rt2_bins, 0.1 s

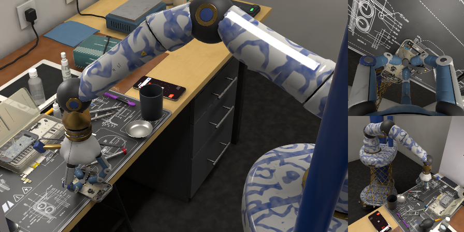R 340 498 4, -4 4 -100, 77 -64 -6, 22, tips 0 -19 132, 16 10 132, -16 9 132. Camera -464 493 822, 76 -21 -62, -26 -97 0

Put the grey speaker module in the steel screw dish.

0 128 128 128 128 128 128 226 128 132 128 125 126 129 131 126 128
